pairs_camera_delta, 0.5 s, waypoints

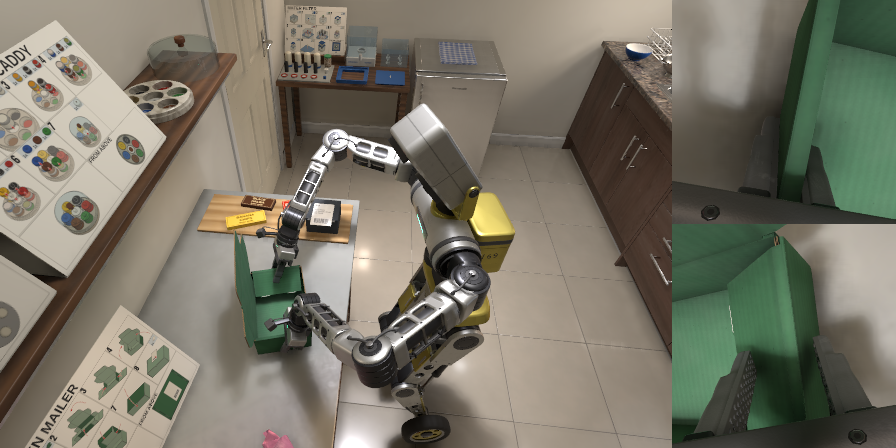R -198 165 1374, -32 87 38, -26 -47 84, 44. L -153 361 1244, -37 70 61, -16 -69 70, 9. Base. Camera 1156, 0 -71 -71

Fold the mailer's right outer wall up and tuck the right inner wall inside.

R: position x=+1 y=+19 z=+30 rotation rx=+14.8 ry=+3.2 rz=+6.3 grip=-10 | L: position x=-1 y=+0 z=+2 rotation rx=-0.2 ry=-0.1 rz=+1.3 grip=-8 | base forward=+0 left=+0 turn_left=+0.0
